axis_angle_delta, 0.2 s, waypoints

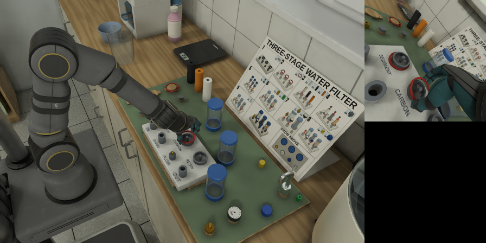R 444 0 71, 0 -1 -100, 94 34 0, 51, tips 13 8 104, 18 72 106, 3 71 105. Base. Camera 133 -571 822, 32 61 -72, 89 -46 -1

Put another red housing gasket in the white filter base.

position: 0.1 0.1 -0.1; gripper: 3.6; thumb: 0.1 1.0 0.0; index: 0.0 -0.8 0.0; middle: 0.0 -0.4 -0.1
